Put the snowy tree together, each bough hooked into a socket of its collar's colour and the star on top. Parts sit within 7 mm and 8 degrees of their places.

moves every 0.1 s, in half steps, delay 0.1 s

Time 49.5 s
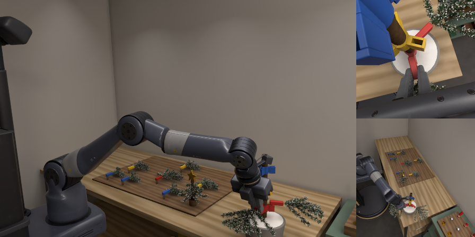C511 R557618469528590532576499435011e464552484

R498500501500500500519
R498498501
hold
R498492501
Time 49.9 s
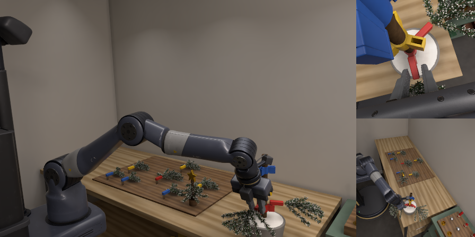C511 R557618469528590532576499435030e464552483

R495478498
R489460498499498498500
R472450512495492498500
R457448528490482497500
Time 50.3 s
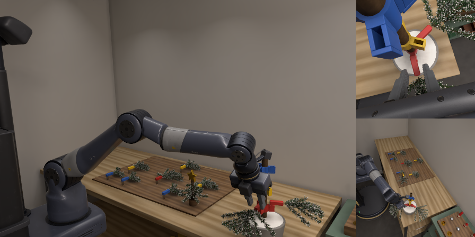C511 R554611469528590532578498437030e461547485

R442448546483470495500
R433452556477460495500
R429458563473454495500
R432464565472452493500
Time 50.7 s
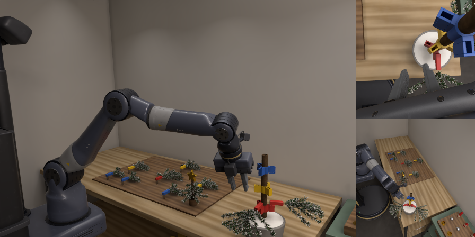C511 R543602479525593526590488457030e452534491

R434470566473454495500
R435474570473454495500
R437480575475452494500
R436484578477450495500
